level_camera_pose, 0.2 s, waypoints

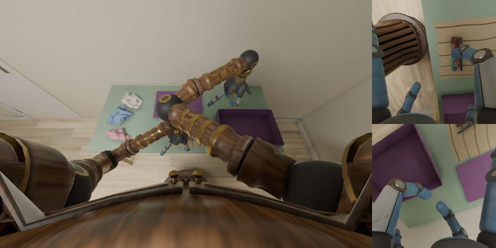R 280 641 510, 0 100 0, -32 0 95, 21, tips 0 -21 163, 144 0 159, 0 20 163, -146 0 158. L -38 800 285, 0 100 0, -60 0 80, 105, tips 0 63 181, 143 0 160, 0 -62 181, -146 0 158. Base. Head 0 62. Camera 1786, 0 89 47, 100 0 0
R570660378500600500468500595021t500500500i500500500m500500500r500500500 L490700321500600500440500580105t500500500i500500500m500500500r500500500 B500500500 E500500

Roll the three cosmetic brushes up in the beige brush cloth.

R570660377501600500468501595021i503500497r500500501 L490700321500600500440500580195t500547498i504500496m500452498r501500500 E501500
